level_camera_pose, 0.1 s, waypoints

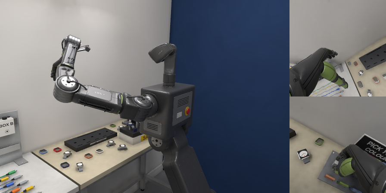R -101 602 1710, -14 97 -20, -80 1 60, 13, tips 15 27 124, 15 66 125, 6 44 75, -10 40 66, -21 39 60. L -422 194 1147, 0 100 0, 80 0 -60, 96, tips 15 12 123, 21 -106 124, 4 -106 125, -13 -107 122, -28 -104 102. Base. Camera 657, 1 23 97, 100 -3 0
R475651678486597480420501560013t500500500i500500500m500500500r500500500l500500500 L394549537500600500580500440096t500500500i500500500m500500500r500500500l500500500 B500500500

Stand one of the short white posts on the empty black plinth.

Rm500500499r500500499 B500501500
